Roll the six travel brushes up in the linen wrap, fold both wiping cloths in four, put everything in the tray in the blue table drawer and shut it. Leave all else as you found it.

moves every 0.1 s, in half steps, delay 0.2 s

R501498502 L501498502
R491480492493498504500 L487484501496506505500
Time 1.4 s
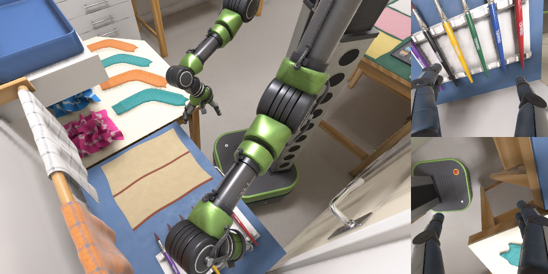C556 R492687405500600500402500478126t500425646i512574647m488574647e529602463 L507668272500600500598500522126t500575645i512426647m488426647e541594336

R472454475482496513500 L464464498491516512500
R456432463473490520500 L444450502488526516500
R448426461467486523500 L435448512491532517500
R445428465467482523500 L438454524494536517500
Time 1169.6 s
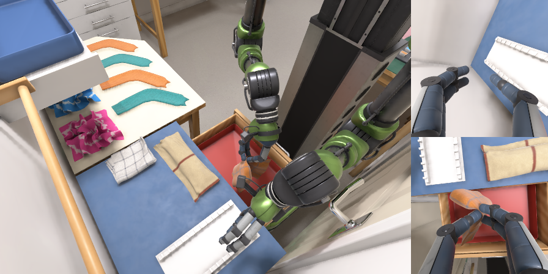C556 R530659339474594478442503581000t500495645i512508647m488509645e537632448 L510642278433557452524577559037t500528645i512474646m488474647e604634342

R510554502
R505554503494500498500
R503550502
R500540503497500498500
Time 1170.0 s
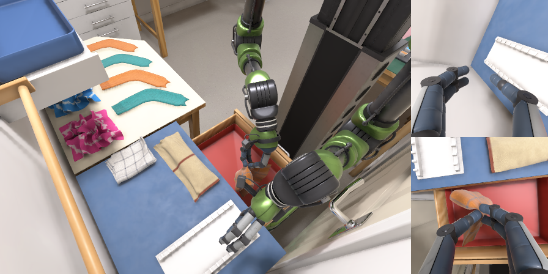C556 R532670339476594476442506581000t500495645i512508647m488509645e536631452 L510642278433557452524577559037t500528645i512474646m488474647e604634342

R502526501497500498500
R502514501
R502506501
hold
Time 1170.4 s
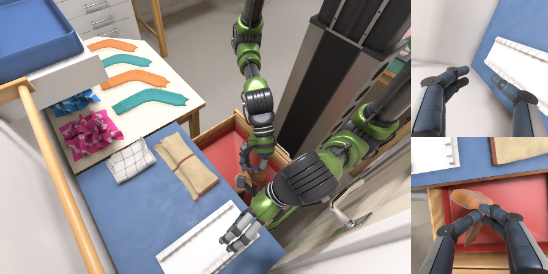C556 R533677339477594474442508581000t500495645i512508647m488509645e537631454 L510642278433557452524577559037t500528645i512474646m488474647e604634342

hold
hold
hold
hold
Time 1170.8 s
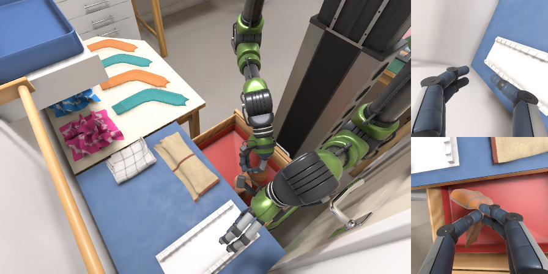C556 R533678339477594473442509581000t500495645i512508647m488509645e537631454 L510642278433557452524577559037t500528645i512474646m488474647e604634342

hold
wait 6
R500502503
R498508503
R495514507498500499500
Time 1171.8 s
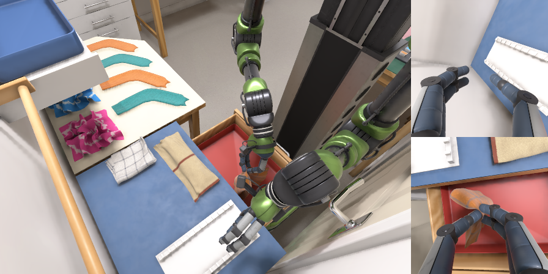C556 R533678339477594473442509581000t500495645i512508647m488509645e537631455 L510642278433557452524577559037t500528645i512474646m488474647e604634342

R493520510497500498500
R494524513495500497500
R492526514494500498500
R491526513494500498500
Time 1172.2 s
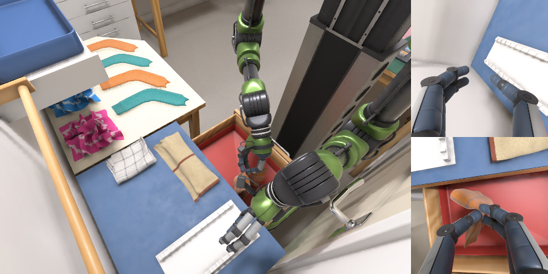C556 R532681340478594472442510581000t500495645i512508647m488509645e537630456 L510642278433557452524577559037t500528645i512474646m488474647e604634342

R488524516495500497500
R485520518
R483518520497500498500
R484516523496500499500
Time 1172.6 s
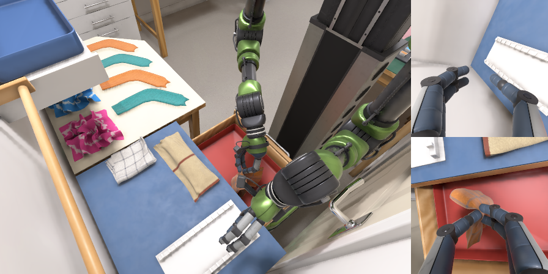C556 R530686343480593469443514581000t500495645i512508647m488509645e539629459 L510642278433557452524577559037t500528645i512474646m488474647e604634342

R483514525496500499500
R481514523497500498500
R481514523497500498500
R481514523497500498500
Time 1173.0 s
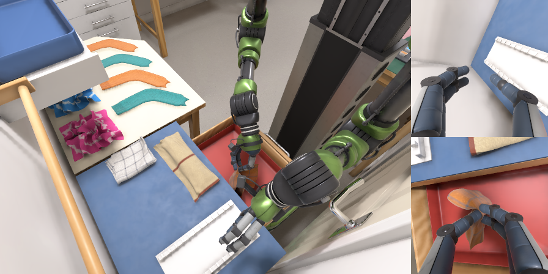C556 R526689347481593467443517580000t500495645i512508647m488509645e543628463 L510642279433557452524577559037t500528645i512474646m488474647e604634342

R481514523
R481514523498500499500
R482514522498500499500
R482514522
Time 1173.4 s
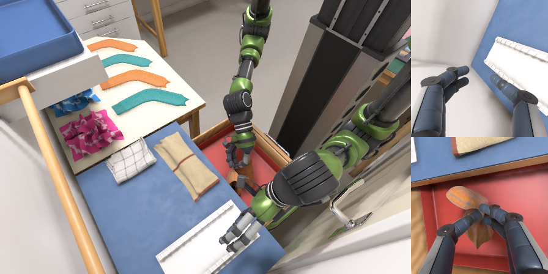C556 R523692350482592466443519580000t500495645i512508647m488509645e546627465 L510642279433557452524577559037t500528645i512474646m488474647e604634342

R482514522498500499500
R482516522
R482518522
R484518523
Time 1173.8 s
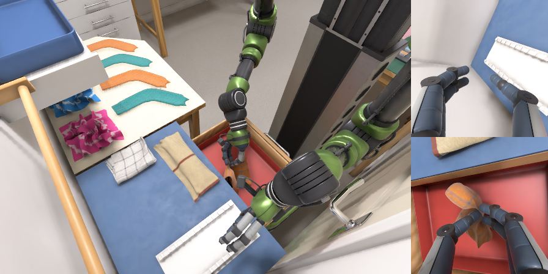C556 R519694354483592465443520580000t500495645i512508647m488509645e551626465 L510642279433557452524577559037t500528645i512474646m488474647e604634342

R483518520
R483518520
R483518520
R483518520
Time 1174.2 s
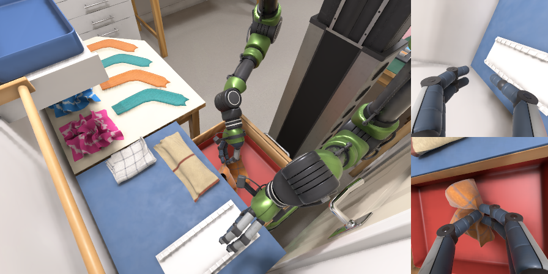C556 R516698358483592465443520580000t500495645i512508647m488509645e555625464 L510642279433557452524577559037t500528645i512474646m488474647e604634342

R485518521
R483518520
R483518520
R485520518
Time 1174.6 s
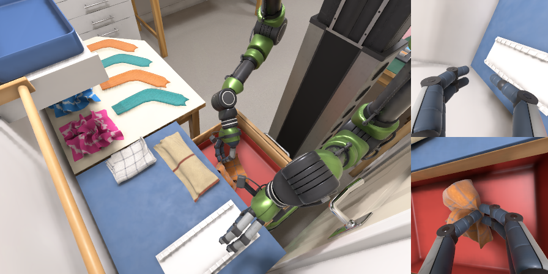C556 R513701362483592465443520580000t500495645i512508647m488509645e559625462 L510642279433557452524577559037t500528645i512474646m488474647e604634342

R485522518502500501500
R485522518503500502500
R486520517503500502500
R486520517503500502500
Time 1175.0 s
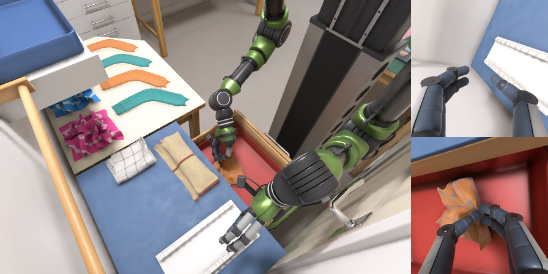C556 R510705365483592465443520580000t500495645i512508647m488509645e562626459 L510642279433557452524577559037t500528645i512474646m488474647e604634342

R487518515
R491516513
R493510510502502501500
hold
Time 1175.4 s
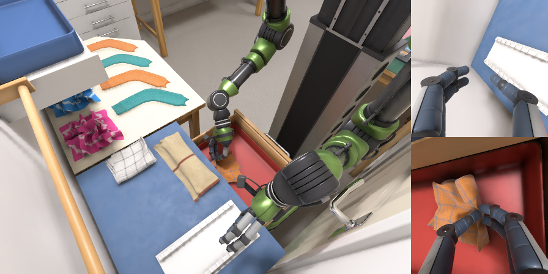C556 R507709368482593466443518580000t500495645i512508647m488509645e564626456 L510642279433557452524577559037t500528645i512474646m488474647e604634342

R498502503
hold
hold
hold
R502500501498500499500
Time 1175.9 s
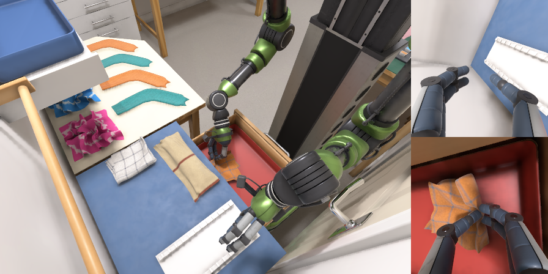C556 R506710369482593467443517580000t500495645i512508647m488509645e564626455 L510642279433557452524577559037t500528645i512474646m488474647e604634342

R500500503495498497500
R500500503492498494500
R498502503489500492500
R498502503487500491500
R497502505485500490500
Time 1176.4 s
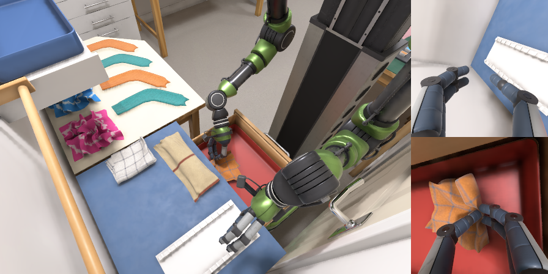C556 R506710369484592464443521579000t500495645i512508647m488509645e565626453 L510642279433557452524577559037t500528645i512474646m488474647e604634342

R499502504485500490500
R499502504487500491500
R499502504489500492500
R499500502491500496500
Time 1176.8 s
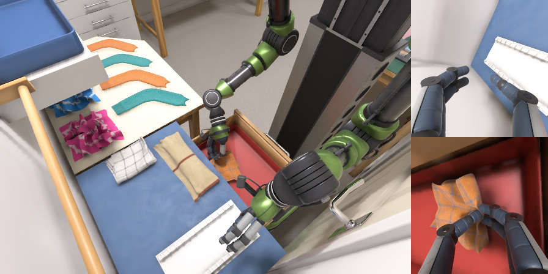C556 R506710369490589456445532577000t500495645i512508647m488509645e567627448 L510642279433557452524577559037t500528645i512474646m488474647e604634342

hold
hold
hold
R502498501502500501500
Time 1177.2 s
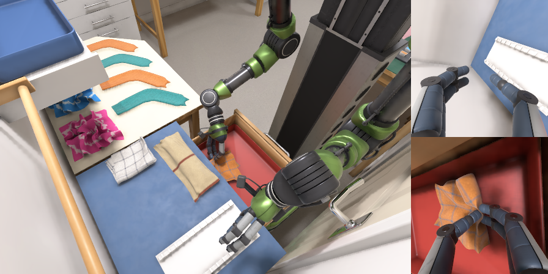C556 R506710369492587451446537575000t500495645i512508647m488509645e567627446 L510642279433557452524577559037t500528645i512474646m488474647e604634342

R502498501503500502500t500506496i500494497m500498499
R502498501507500505500t500496499i500502499m500504501
R500496500508500506500t500489500i500508500m500507501
R502496501507500505500t500488501i500509501m500508502
R500496500505500503500i500508501
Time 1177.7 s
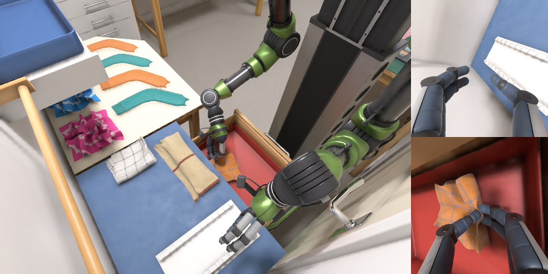C556 R506710369491588453445535576000t500494644i512508646m488509645e567627447 L510642279433557452524577559037t500528645i512474646m488474647e604634342

hold
Rt500499500i500501500m500501500
hold
hold
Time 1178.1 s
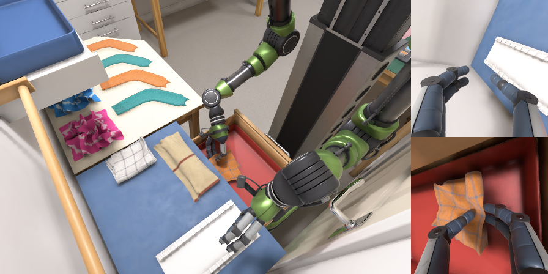C556 R506710369489589456445531577017t500482645i512517647m488517647e567627449 L510642279433557452524577559037t500528645i512474646m488474647e604634342

R499498504503500502500
R497498508507500505500
R492498514511500508500
R490496518515500510500
R492488519516500512500
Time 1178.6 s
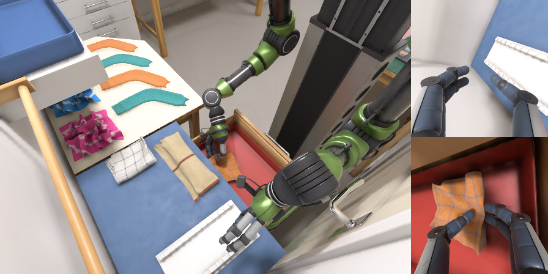C556 R505710370487590459444528578018t500482645i512517647m488517647e567627449 L510642279433557452524577559037t500528645i512474646m488474647e604634342

R493480517516500512500
R496472512515500510500
R501470508511500508500
R504468505508500506500
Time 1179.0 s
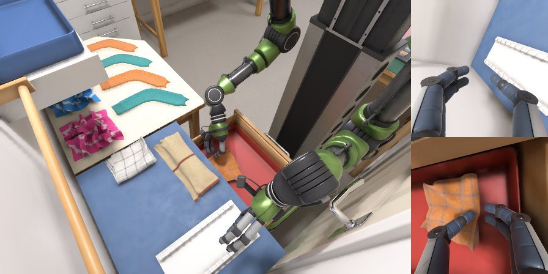C556 R503707374481593468442516580018t500482645i512517647m488517647e568626452 L510642279433557452524577559037t500528645i512474646m488474647e604634342

R505466503507500505500
R503466502505500503500
R504468501505500503500
R504468501
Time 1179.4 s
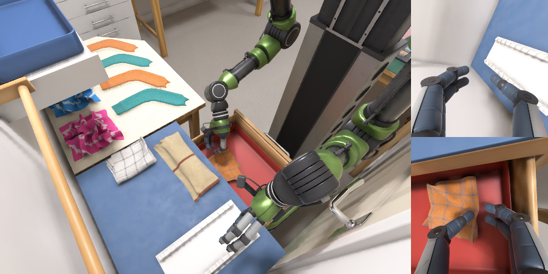C556 R504702375478594473442510581018t500482645i512517647m488517647e569624456 L510642279433557452524577559037t500528645i512474646m488474647e604634342

R503466500504500501500
R502466501504500501500
R502468501504500501500
R503468500503500502500
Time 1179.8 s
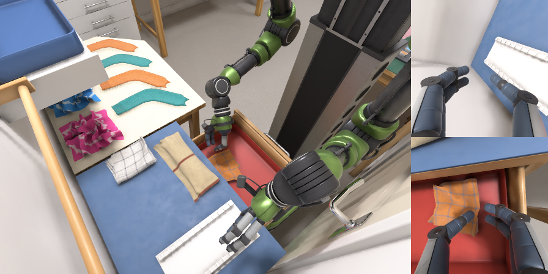C556 R504695375477594476442507581018t500482645i512517647m488517647e569623459 L510642279433557452524577559037t500528645i512474646m488474647e604634342

R503468500503500502500
R504468501
R503468502504500501500
R503466500
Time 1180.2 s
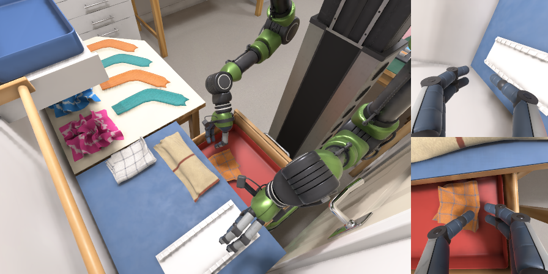C556 R504690375475594477442504581018t500482645i512517647m488517647e569623460 L510642279433557452524577559037t500528645i512474646m488474647e604634342

R503466500504500501500
R503466500
R502468501504500501500
R502470501
